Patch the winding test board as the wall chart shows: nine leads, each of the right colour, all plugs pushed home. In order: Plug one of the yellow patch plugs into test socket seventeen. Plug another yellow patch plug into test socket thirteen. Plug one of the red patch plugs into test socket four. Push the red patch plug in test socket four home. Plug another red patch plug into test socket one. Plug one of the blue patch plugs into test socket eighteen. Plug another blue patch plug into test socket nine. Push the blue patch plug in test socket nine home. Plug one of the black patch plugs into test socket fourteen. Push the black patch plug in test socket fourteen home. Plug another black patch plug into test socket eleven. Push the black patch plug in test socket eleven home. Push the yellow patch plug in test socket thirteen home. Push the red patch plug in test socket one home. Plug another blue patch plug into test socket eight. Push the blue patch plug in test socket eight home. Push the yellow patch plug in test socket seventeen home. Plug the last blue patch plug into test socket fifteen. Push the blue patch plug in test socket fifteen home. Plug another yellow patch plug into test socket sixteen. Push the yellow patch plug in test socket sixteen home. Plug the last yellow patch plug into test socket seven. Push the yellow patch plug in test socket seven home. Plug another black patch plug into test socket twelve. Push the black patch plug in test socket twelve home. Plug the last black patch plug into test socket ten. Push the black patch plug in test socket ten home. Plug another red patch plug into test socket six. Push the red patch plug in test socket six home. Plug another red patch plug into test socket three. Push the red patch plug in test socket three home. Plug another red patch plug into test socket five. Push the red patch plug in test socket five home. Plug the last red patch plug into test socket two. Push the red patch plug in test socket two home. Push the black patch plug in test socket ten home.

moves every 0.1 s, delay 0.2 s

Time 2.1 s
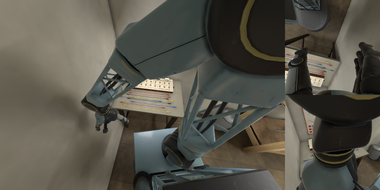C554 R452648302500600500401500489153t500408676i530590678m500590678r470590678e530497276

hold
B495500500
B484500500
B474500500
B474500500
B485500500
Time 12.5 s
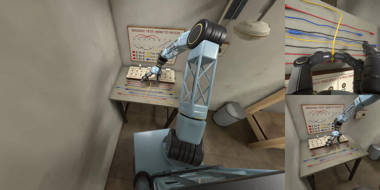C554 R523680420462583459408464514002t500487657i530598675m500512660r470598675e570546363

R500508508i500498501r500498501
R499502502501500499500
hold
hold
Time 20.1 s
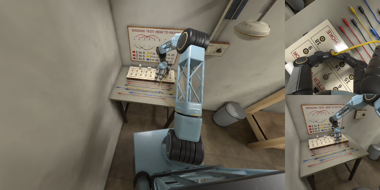C554 R564680443527591467425498434003t500486658i530625656m500512660r470627655e562554370

R500507500
hold
hold
R500507499
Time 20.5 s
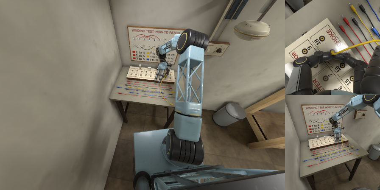C554 R564681444527591467425498434003t500486658i530625656m500512660r470627655e562555370

R500508499
hold
hold
hold
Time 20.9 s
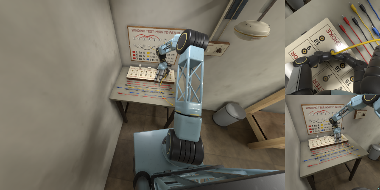C554 R564681443527591467425498433004t500486658i530625656m500512660r470627655e562555370

hold
R500503499t500507496m500488494
R500501499t500500499m500499500
Rt500499500m500501500
hold
Rt500499500m500502500
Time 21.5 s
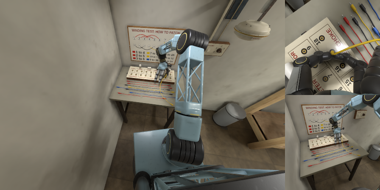C554 R564681443526591467425498433004t500485658i530625656m500512660r470627655e562555370

R500498501t500498500m500502500
R500489503503500497500t500494500m500505500
R499479505506500494500t500492500m500507500r500499501
R500467508510500493500t500494500
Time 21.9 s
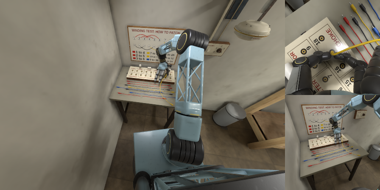C554 R564680443528591469425500433009t500483658i530625656m500515660r470627655e561554369

R504459511513500494500
R509449513518503498500t500499500i500499500r500499501
R512446509520507502500
R511463489514521504500r500499501
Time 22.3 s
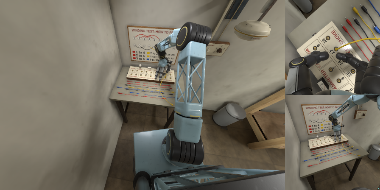C554 R565666448535592483426516435020t500477658i530625656m500520660r470626656e558539359

R506488467507535505500
R502503455503542506500i500501500
R501504451502544506500
R501504450502545506500
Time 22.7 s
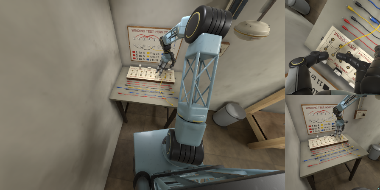C554 R568654440526596489407522472020t500477658i530624656m500520660r470625657e560527347

R502505451503545506500
R502505451504545505500
R501505450504545504500
R501505450505544503500
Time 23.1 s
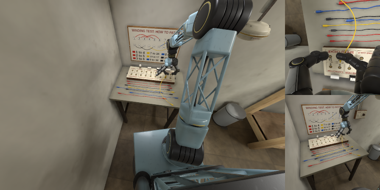C554 R569656419508598484408514538020t500477658i530625657m500521660r470625657e561518335

R502504450505544502500
R503503450505544501500
R502504451506544500500
R502504452506544498500
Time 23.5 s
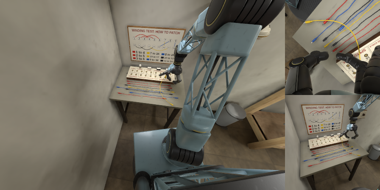C554 R569658398496600491453506588020t500477658i530625657m500521660r470625657e559508318

R502504452505543497500
R501506456504539497500
R501507460503535497500
R501513465502532497500
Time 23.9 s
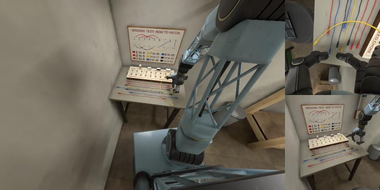C554 R570659377497600503517498599020t500477658i530625657m500521660r470625657e553501301

R501527471501526497500
R501537479500519497500
R500534489500510498500
R500523497
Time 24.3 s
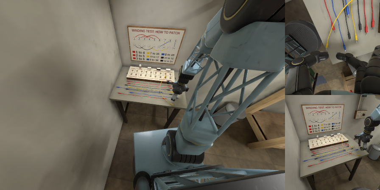C554 R571670362504600506560493580020t500477658i530625657m500521660r470625657e550501303

R500510499
R500503500
hold
hold
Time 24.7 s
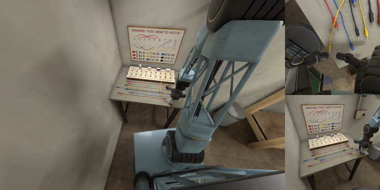C554 R571677361505600506562492578020t500477658i530625657m500521660r470625657e551503309

R500510500500501500500t500502500m500498500
R500521499t500502499i500499501m500497499r500499501
R499530498500502501500t500501500i500499500m500499500r500501500
R499532498t500501499m500498499r500499501
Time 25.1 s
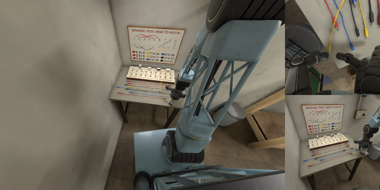C554 R571679361506600506562492578019t500478658i530625657m500520660r470625657e551505315

R500528498500501500500t500503499i500498502m500495498r500496504
R499521499t500500499i500503497m500499500r500499500
R499511499t500500501i500504497m500501501r500502498
R501508501i500505496m500503502
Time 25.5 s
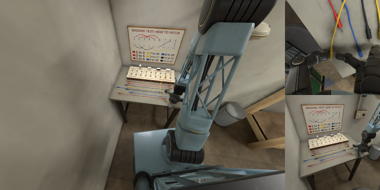C554 R570692360505600505564493577011t500481654i530620661m500516658r470621660e555511327

Rt500495505
Rt500497504i500501499m500499501r500499501
Rt500499503i500497502m500495499r500494505
R501506501t500504501i500495504m500489496r500493506
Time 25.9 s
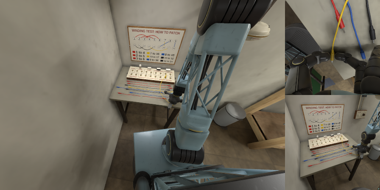C554 R570692361505600505564493577011t500481653i530623658m500516658r470625657e555512327

R501505501t500509499i500494505m500482491r500492506
Rt500510498i500495504m500483491r500492506
Rt500511498i500495504r500492506
Ri500494504m500484492r500492505
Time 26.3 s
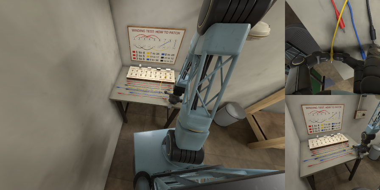C554 R570692360505600505564493577004t500483653i530615665m500510656r470617663e555512327

Rt500511497r500492505
R501505501t500512497i500495503m500483491r500492505
R501504501i500493504m500482490r500492505
R501496501i500492505r500492505
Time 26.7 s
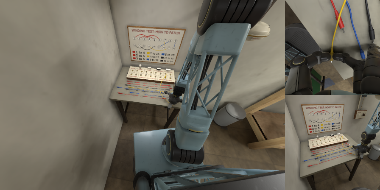C554 R570692361505600506564492577003t500483654i530612667m500510657r470611668e554511327

R501484500499499500500i500492505r500492505
R500468499498495501500t500513494i500492505m500480487r500492505
R499455500498491502500m500479487r500492504
R500449500497489502500
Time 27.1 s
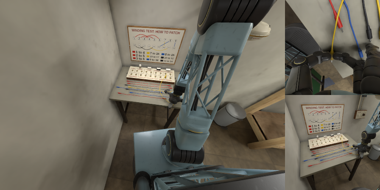C554 R571687360505600505563493578003t500485656i530604672m500510659r470603672e553507318

R499448502496487502500
R492451508497481501500t500513493m500478486r500497501
R484457517499475500500
R473472528502468500500
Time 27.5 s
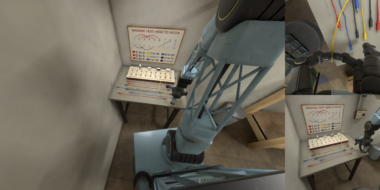C554 R569663362502600502543497590002t500485656i530600675m500510659r470596676e551499296

R464487537505462499500
R460495540507460500500
R460496540507461501500
R462496538507462503500
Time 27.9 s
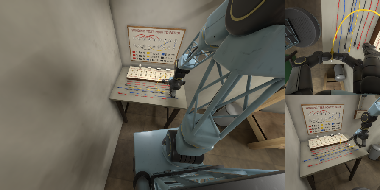C554 R555655376500600509491491599002t500485657i530600675m500510660r470594676e550498294

R463497537506463504500
R469499533504468507500
R474502527501473510500
R478505524499475512500
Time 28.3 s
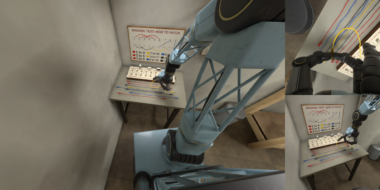C554 R540654392488598513443482580002t500485657i530600675m500510660r470594676e552501303

R478507524497475513500e521518540
R477509525494473514500e514524550
R476510525491472515500e506530557
R478510524490473513500e497534557
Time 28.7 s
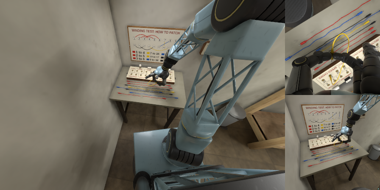C554 R530656401471596502422475558002t500485657i530600675m500510660r470594676e559509321

R480510523490475511500e489536554
R479510521490476510500e487539553
R483519523491480507500e490542551
R491533526493486503500
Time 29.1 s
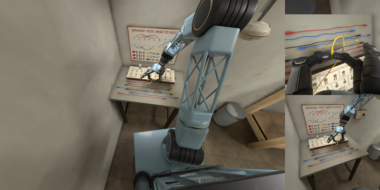C554 R521660410459588475410466528002t500485657i530600675m500510660r470594676e555524344

R496541525496492500500
R500542523498497498500
R502535518500500497500
R502527513500500497500
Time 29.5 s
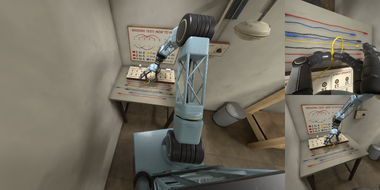C554 R517674420462583459408465514002t500485657i530600675m500510660r470594676e553542362

R501516507
R501507503
R501501501
hold
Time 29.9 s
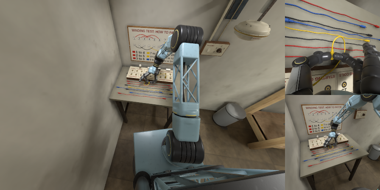C554 R518684425465584458406468514002t500485657i530600675m500510660r470594676e552549367

hold
hold
Rt500513492i500508495r500511495
Ri500514492r500514493
Ri500513491r500514492
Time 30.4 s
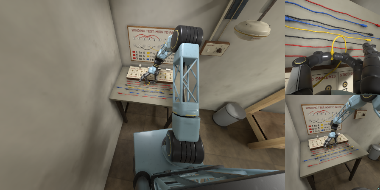C554 R518684425465584459406468514002t500485657i530604672m500510660r470600674e552549367

Ri500513491r500513491
Ri500512491r500513491
Ri500511491r500513490
Rr500510492
